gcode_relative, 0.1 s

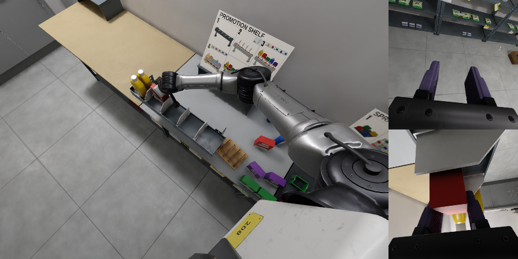R 687 -212 1116, 57 10 -82, -18 98 -1, 40. L 130 758 1282, 6 88 -46, 99 1 13, 44. Base. Head -40 69. Camera 203 -36 1799, 28 -23 -93, -64 -77 0

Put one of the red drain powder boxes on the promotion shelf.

T1 G91 G1 X0.0 Y0.0 Z0.0 A0.1 B0.2 C0.0 S65.6
